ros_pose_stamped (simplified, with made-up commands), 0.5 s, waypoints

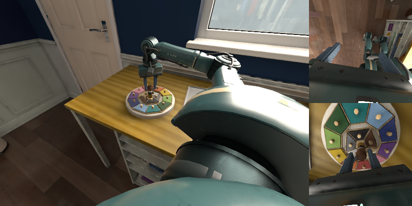R 435 -485 101, 2 -1 -100, 60 80 0, 40. L 277 312 423, 0 0 -100, 0 -100 0, 110. Base. Head -52 40. Camera 82 -67 447, 47 -60 -64, -79 -61 0
right_pose: {position: {x: 0.4345, y: -0.4846, z: 0.1010}, orientation: {x: 0.314, y: 0.949, z: -0.002, w: 0.014}}
right_gripper: {position: 0.0396}
left_pose: {position: {x: 0.2765, y: 0.3115, z: 0.4234}, orientation: {x: 1.000, y: 0.000, z: 0.000, w: 0.000}}
left_gripper: {position: 0.1100}
base: {forward: 0.0000, left: 0.0000, turn_left: 0.000}
head: {pan: -0.909, tilt: 0.699}

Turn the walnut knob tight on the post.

right_pose: {position: {x: 0.4353, y: -0.4846, z: 0.1012}, orientation: {x: 0.191, y: 0.982, z: 0.003, w: 0.002}}
